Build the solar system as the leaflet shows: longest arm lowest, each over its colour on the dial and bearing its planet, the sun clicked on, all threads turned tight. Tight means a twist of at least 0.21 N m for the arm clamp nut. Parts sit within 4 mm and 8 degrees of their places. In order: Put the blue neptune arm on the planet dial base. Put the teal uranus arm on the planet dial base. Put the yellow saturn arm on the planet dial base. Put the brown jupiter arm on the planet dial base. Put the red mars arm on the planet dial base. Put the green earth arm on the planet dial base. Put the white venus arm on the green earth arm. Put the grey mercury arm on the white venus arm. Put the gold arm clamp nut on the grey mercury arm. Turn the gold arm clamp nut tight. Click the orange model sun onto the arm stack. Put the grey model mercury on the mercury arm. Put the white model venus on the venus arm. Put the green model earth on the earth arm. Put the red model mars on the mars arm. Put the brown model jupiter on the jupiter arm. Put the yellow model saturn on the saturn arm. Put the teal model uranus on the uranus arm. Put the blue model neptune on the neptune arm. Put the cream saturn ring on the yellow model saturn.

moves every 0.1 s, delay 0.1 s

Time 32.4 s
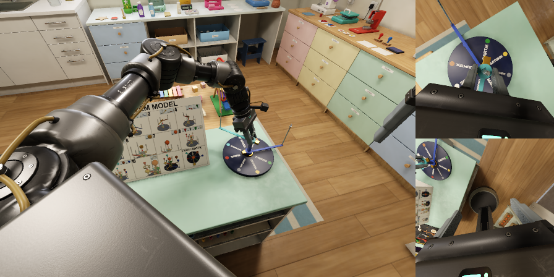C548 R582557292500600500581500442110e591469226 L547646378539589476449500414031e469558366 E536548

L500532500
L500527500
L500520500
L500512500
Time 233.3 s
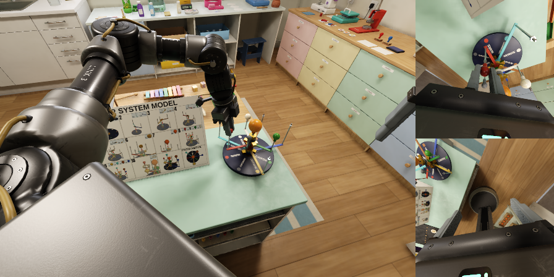C548 R582556292500600500581500442110e591469225 L522626371524597491547496588020e447546367 E536548

L500505500
L500506500
L500505500
L500504500
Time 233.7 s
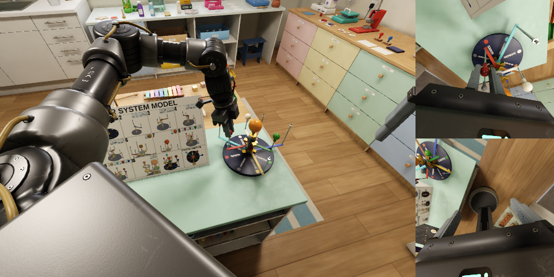C548 R582556292500600500581500442110e591469226 L522629371524597491547496588020e447547367 E536548

hold
hold
L500501499500500500513
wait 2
L500501500
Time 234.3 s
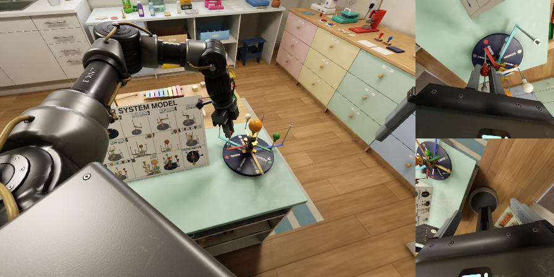C548 R582556292500600500581500442110e591469226 L522629371525596491547496588020e447548367 E536548

hold
hold
L500497500
L500493500
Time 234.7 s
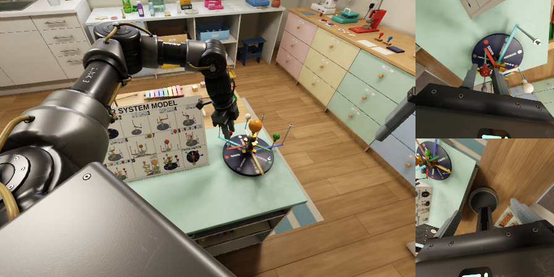C548 R582556292500600500581500442110e591469226 L522629371525597491547496588033e447548367 E536548

L497486499
L493478497
L482474493500499500503
L469475489500498501500
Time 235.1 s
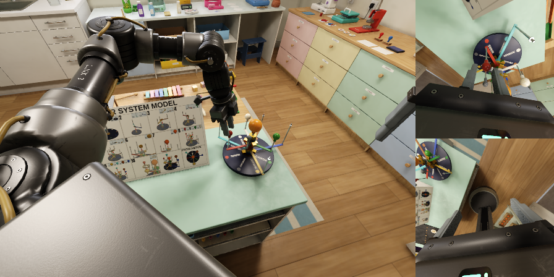C548 R582556292500600500581500442110e590469225 L520623371525597491546496588033e445545367 E536548

L454482485500498502509e456489493
L443492482500498502500e446495489
L437503480500498502507e442503485
L435511479500498503500e443508481
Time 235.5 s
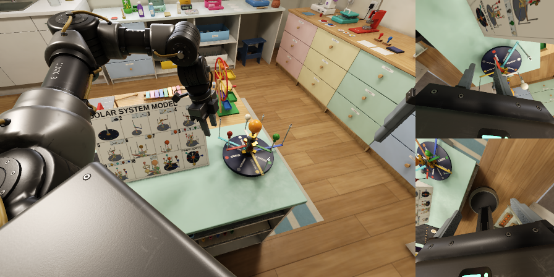C548 R582556292500600500581500442110e591469226 L500617364523597493544496590048e428542364 E536548

L436518480500498503505
L438526481500498503500
L438530482500497503500
L439531482500497503500
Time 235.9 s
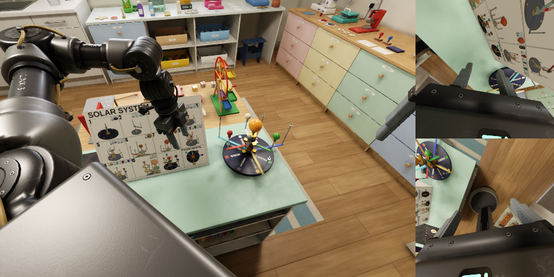C548 R582555292500600500581500442110e590469225 L474625356520598494541497591054e404546355 E536548

L439528482500498503500
L438523482500498502500
L436516483500498501503
L435509482500497501500
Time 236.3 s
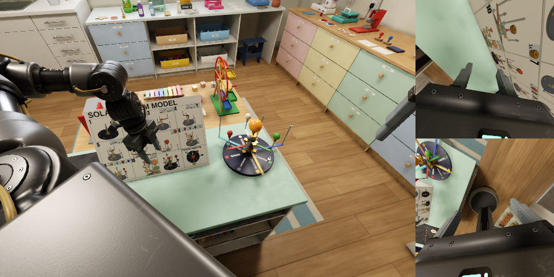C548 R582556292500600500581500442110e591469225 L449636349517598495538498593054e383553339 E536548

L434504480500497500500
L434502478499497500500e462492432
L434501477499497499500e470479433
Re498498500 L434499478499497499500
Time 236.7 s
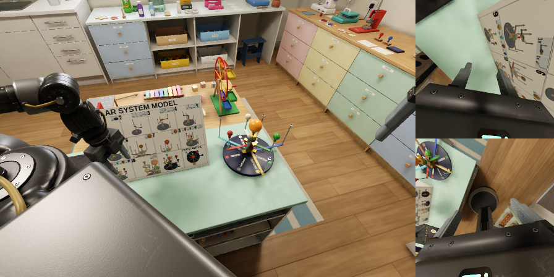C548 R582556292500600500581500442110e591469226 L422638341518598495534499594057e365555312 E536548

L434499477499497499500
L435500475499498499500
L436502473499498499500
L437505472499497498500
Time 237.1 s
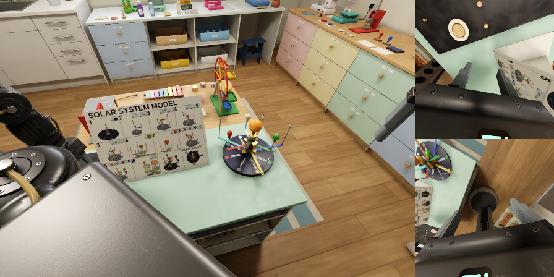C548 R582556292500600500581500442110e590469226 L394638331520598494530499595057e357548286 E536548

L437507471499497498500
L438508471500497499500e500493469
L438509469500497499500e501498476
L439510468499497499500
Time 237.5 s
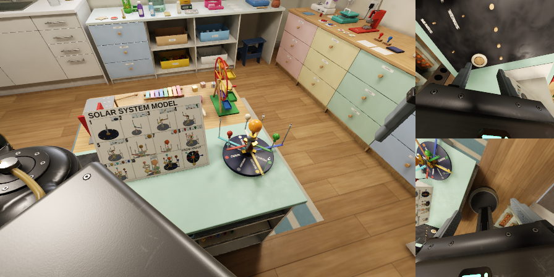C548 R582556292500600500581500442110e590469225 L368641318523597494526499597057e357544270 E536548

L441510469499498499500
L444510470499498500500
L452511474500498500500
L464511480
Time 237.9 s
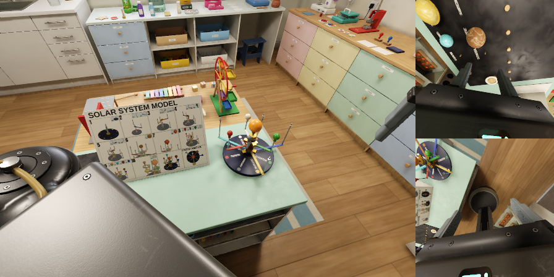C548 R582556292500600500581500442110e590469225 L344645306526596494523500597057e357543267 E536548

L477511488500499501500
L489509494
L497506498
hold
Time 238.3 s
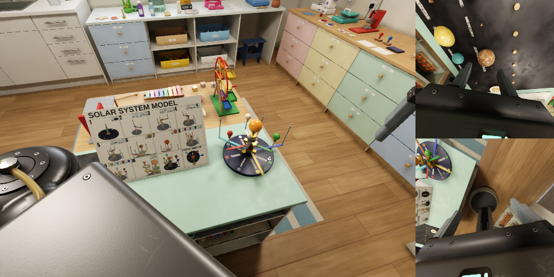C548 R582556292500600500581500442110e590469225 L336649301526597495521500598057e357546269 E536548

hold
hold
hold
L500504500
L500508500
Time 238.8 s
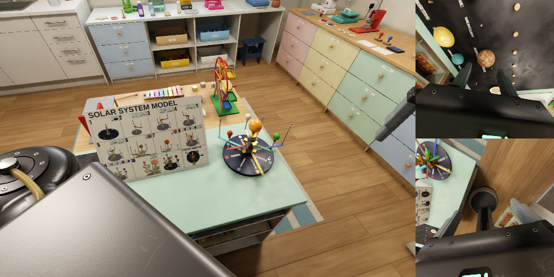C548 R582556292500600500581500442110e590469225 L336650301525597495521500598057e356546270 E536548

L500515501
L501519501
L500521500
L500519500
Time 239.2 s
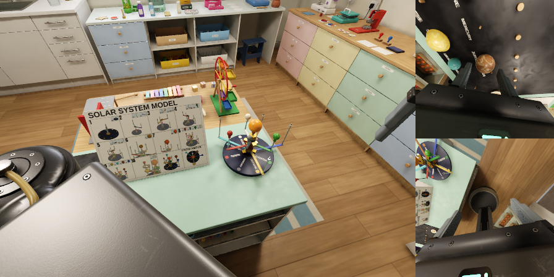C548 R582556292500600500581500442110e590469225 L336656301525597495521500598057e356550271 E536548

L500514500
L500508500
L500504500
hold
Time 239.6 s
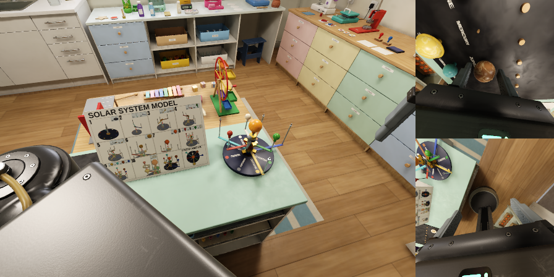C548 R582556292500600500581500442110e590469225 L336662301525597495521500598057e356555273 E536548

hold
L500499500500500500477
hold
hold
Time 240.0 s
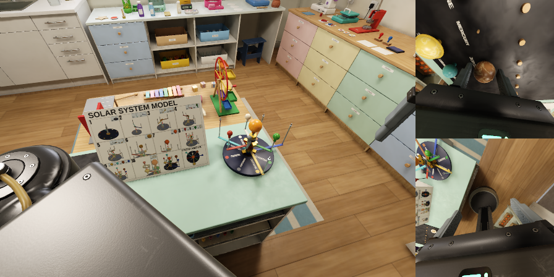C548 R582556292500600500581500442110e590469225 L336662301525597495521500598047e356555273 E536548

hold
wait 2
L500497500
L501493500
L502486500e499492494
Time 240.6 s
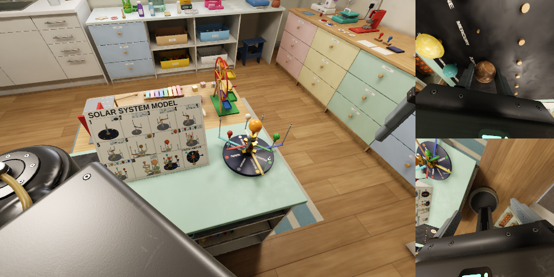C548 R582556292500600500581500442110e590469225 L336661301525597495521500598044e356555273 E536548

L506480502500499500500e500489490
L516478508500498500500
L527477515500497500500
L539479523500495500500
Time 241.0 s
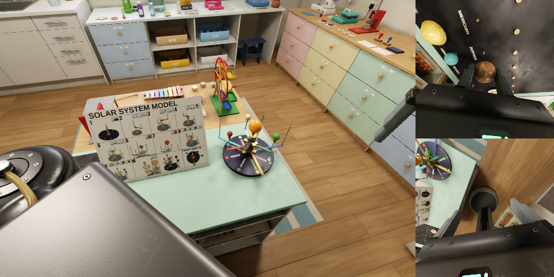C548 R582556292500600500581500442110e590469226 L340654304525597495520500598044e356551269 E536548

L549481527500493500500
L556483530500492500500
L559484531500492501500
L561484532501492501500e500508506
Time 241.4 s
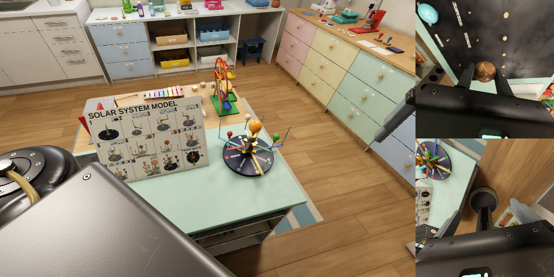C548 R582556292500600500581500442110e590469226 L360646315524597497510500600044e357547265 E536548

L561485530500492501500
L561487529500492501500
L562489528500492501500
L563493527500491501500e500509540
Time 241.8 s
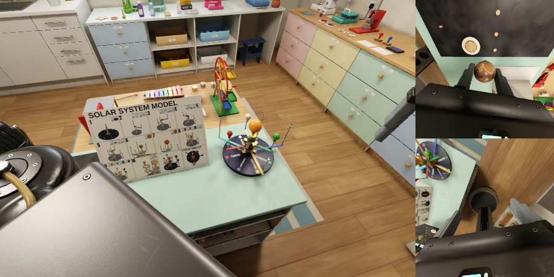C548 R582556292500600500581500442110e590469226 L385640327521598500498500600044e356549271 E536548

L564496527500491501500e503511550
L565498526500492501500e508509560
L565499524500492502500e515506567
L565500523500491501500e522505573
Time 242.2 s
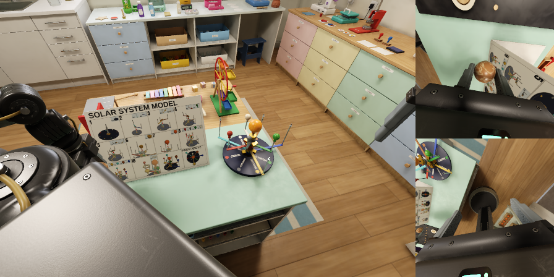C548 R582556292500600500581500442110e590469226 L412638338519598503487500599044e358553291 E536548

L566499521500491501500
L566497520499491500500
L566494519500492500500
L565489519500492500500
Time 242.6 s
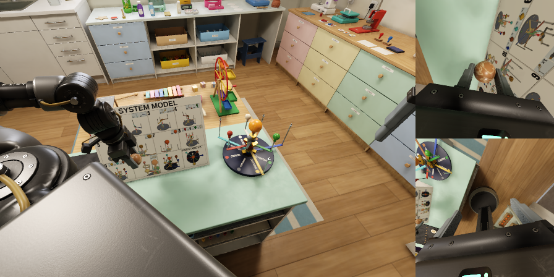C548 R582556292500600500581500442110e590469225 L439637347517599504474500597044e370554322 E536548

L564483518500492500500
L562477519500492499500
L561473520500492499500e556484543
L559469520501492498500e557468535
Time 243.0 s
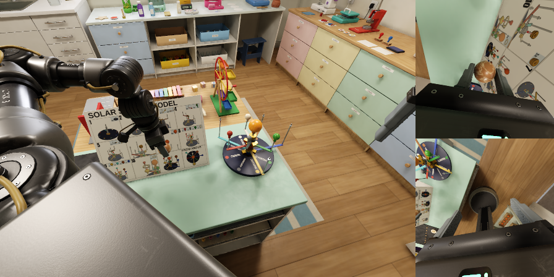C548 R582556292500600500581500442110e590469225 L465630355517598506464500593044e392553346 E536548

L557467521501493499500e556456528
L556467523501493499500e556455521
L557469524501492498500e555464516
L558477525501492498500e554477513
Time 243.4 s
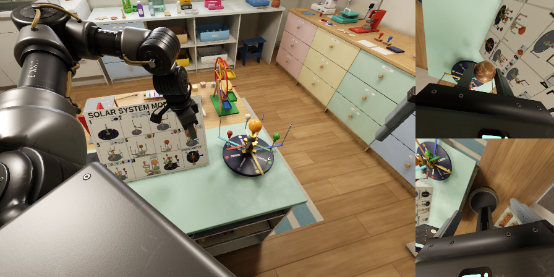C548 R582556292500600500581500442110e590469225 L489617364517598509454500589044e416538359 E536548

L559483527501492498500e555486511
L561491529502492498500e558492509
L562496531502492498500e560496506
L561500532502492498500e560501503
